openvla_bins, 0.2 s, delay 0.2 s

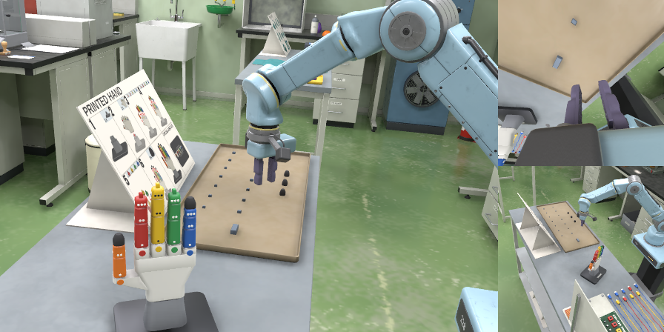R 25 27 1058, -6 93 35, 80 -16 57, 24. Base. Camera 1430, 7 -93 -37

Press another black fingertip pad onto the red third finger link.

139 129 170 126 168 143 86 128 128 128
